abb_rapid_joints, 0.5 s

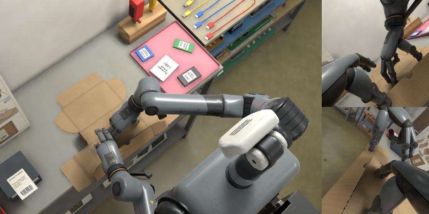R joints 15 27 -45 103 52 -63 -40, 438 -2 17, 1 2 -100, 8 100 2, 96, tips 18 -8 122, 29 106 123, 6 107 124, -13 40 67. L joints -32 18 -36 118 -38 -24 40, 410 93 73, 43 -12 -90, -86 24 -44, 86, tips 24 -4 126, 29 -106 123, 6 -107 125, -13 -40 67. Torso joints 796. Camera 49 386 1544, 22 -33 -92, -66 -74 11
T_ROB_R: MoveAbsJ [15.1,26.6,-44.9,103.2,52.0,-62.7,-40.0], vmax, fine, tool0;
T_ROB_R: g_MoveTo 96.0;
T_ROB_R: Set_thumb [18.4,-8.3,122.3];
T_ROB_R: Set_index [29.1,106.2,123.4];
T_ROB_R: Set_middle [5.6,106.8,124.0];
T_ROB_R: Set_ring [-13.1,40.0,66.9];
T_ROB_L: MoveAbsJ [-31.9,18.4,-35.6,118.4,-37.7,-23.5,40.0], vmax, fine, tool0;
T_ROB_L: g_MoveTo 86.0;
T_ROB_L: Set_thumb [24.2,-4.1,126.4];
T_ROB_L: Set_index [29.1,-106.2,123.3];
T_ROB_L: Set_middle [5.6,-107.1,124.6];
T_ROB_L: Set_ring [-13.1,-40.1,66.9];
Set_torso [796.1];

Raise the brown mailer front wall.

T_ROB_R: MoveAbsJ [15.6,26.0,-45.8,101.2,51.3,-63.1,-39.6], vmax, fine, tool0;
T_ROB_R: g_MoveTo 94.1;
T_ROB_R: Set_thumb [17.1,-7.2,122.7];
T_ROB_R: Set_index [29.1,105.9,123.5];
T_ROB_R: Set_middle [5.6,100.3,126.9];
T_ROB_R: Set_ring [-13.0,40.3,66.8];
T_ROB_L: MoveAbsJ [-38.1,18.9,-31.4,118.1,-39.3,-15.3,40.9], vmax, fine, tool0;
T_ROB_L: g_MoveTo 96.0;
T_ROB_L: Set_thumb [17.7,11.5,122.4];
T_ROB_L: Set_index [29.5,-106.4,123.8];
T_ROB_L: Set_middle [5.6,-107.2,124.6];
T_ROB_L: Set_ring [-13.1,-40.1,67.2];
